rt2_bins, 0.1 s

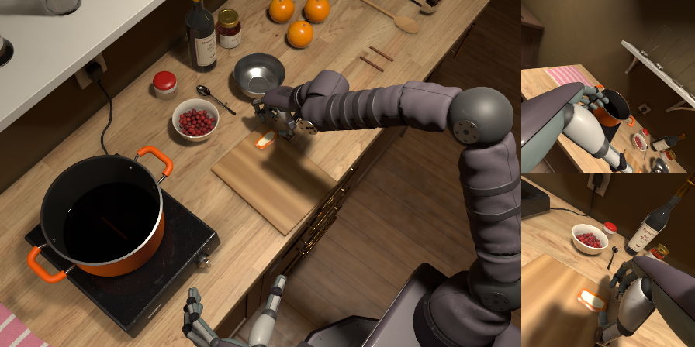R 668 -266 52, 1 14 -99, 100 -6 0, 28, tips 15 11 122, 15 73 123, 7 35 80, -9 32 70, -22 32 62. L 405 174 406, 64 -67 -39, -66 -73 16, 114, tips 15 24 137, 21 -109 141, 4 -109 141, -13 -110 136, -28 -111 118. Camera 272 324 1190, 26 -37 -89, -78 -63 3

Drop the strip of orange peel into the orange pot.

0 128 131 121 128 128 127 192 128 128 128 128 128 128 128 128 128 128 128 128 128 128 128 128 128 128 128 128 128 0 128 128 128 128 128 128 128 128 128 128 128 128 128 128 128
